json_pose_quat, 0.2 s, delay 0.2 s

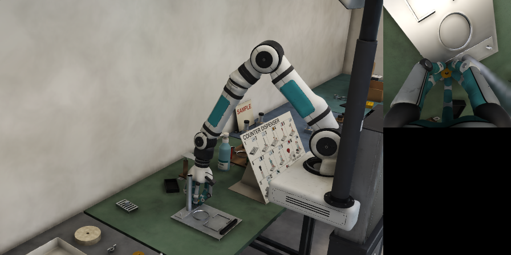R 491 161 31, 1 16 -99, 99 16 3, 18, tips 0 -17 146, 15 -5 146, 11 12 145, -8 15 147, -18 -5 146. Base. Camera -383 1390 943, 55 -75 -37, -80 -60 3
{"arm": {"position": [0.491, 0.161, 0.031], "rotation": [0.050, -0.646, -0.759, -0.063], "gripper": 0.018, "thumb": [0.000, -0.017, 0.146], "index": [0.015, -0.005, 0.146], "middle": [0.011, 0.012, 0.145], "ring": [-0.008, 0.015, 0.147], "little": [-0.018, -0.005, 0.146]}, "base": [0.000, 0.000, 0.000]}

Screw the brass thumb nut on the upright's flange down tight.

{"arm": {"position": [0.491, 0.160, 0.032], "rotation": [0.052, -0.649, -0.757, -0.064], "gripper": 0.003, "thumb": [0.000, -0.008, 0.141], "index": [0.003, 0.003, 0.139], "middle": [0.001, 0.006, 0.139], "ring": [-0.003, 0.001, 0.139], "little": [-0.004, -0.004, 0.140]}}
